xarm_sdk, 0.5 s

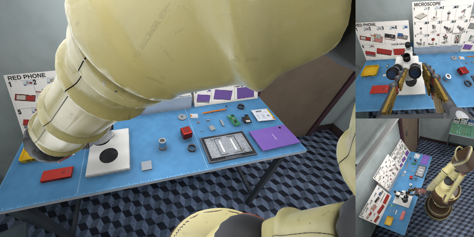R 421 346 278, 77 8 -64, 10 -99 0, 46. Base. Camera -13 137 695, 72 -9 -69, -11 -99 1
arm.set_servo_cartesian([421.4, 346.2, 278.0, 180.0, -50.4, 5.9])
arm.set_gripper_position(295)
base.move(0.0, 0.0, 0.0)

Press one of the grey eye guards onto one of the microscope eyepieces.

arm.set_servo_cartesian([405.5, 302.4, 326.6, 180.2, -44.1, 0.9])
arm.set_gripper_position(342)
